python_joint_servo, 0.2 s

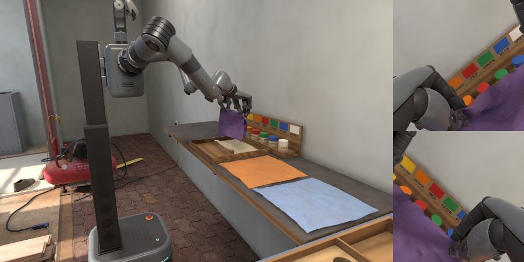R joints 48 106 -82 122 7 -18 92, 547 -362 1003, 25 0 -97, 96 13 25, 0, tips 17 40 124, 24 53 124, 6 50 126, -14 43 56. L joints 102 14 -106 95 43 -71 120, 550 -187 1001, 25 -2 -97, -97 6 -25, 0, tips 16 -37 124, 24 -53 126, 6 -51 125, -14 -43 56. Torso joints 711. Base. Camera -104 -1340 1218, 37 90 -25, 92 -39 -1
right.servo_j([0.832, 1.858, -1.431, 2.131, 0.119, -0.311, 1.604])
right.gripper.move(0.000)
right.move_thumb(0.017, 0.040, 0.124)
right.move_index(0.024, 0.053, 0.124)
right.move_middle(0.006, 0.050, 0.126)
right.move_ring(-0.014, 0.043, 0.056)
left.servo_j([1.777, 0.236, -1.857, 1.661, 0.751, -1.236, 2.099])
left.gripper.move(0.000)
left.move_thumb(0.016, -0.037, 0.124)
left.move_index(0.024, -0.053, 0.126)
left.move_middle(0.006, -0.051, 0.125)
left.move_ring(-0.014, -0.043, 0.056)
torso.move(0.711)
base.move(0.000, 0.000, 0.000)

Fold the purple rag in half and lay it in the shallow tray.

right.servo_j([1.004, 1.789, -1.577, 2.065, 0.186, -0.320, 1.548])
right.move_thumb(0.020, 0.061, 0.116)
right.move_index(0.023, 0.044, 0.121)
right.move_middle(0.006, 0.039, 0.120)
right.move_ring(-0.013, 0.043, 0.056)
left.servo_j([1.763, 0.228, -1.859, 1.584, 0.754, -1.189, 2.054])
left.move_thumb(0.020, -0.061, 0.115)
left.move_index(0.023, -0.039, 0.120)
left.move_middle(0.006, -0.042, 0.120)
left.move_ring(-0.013, -0.043, 0.056)
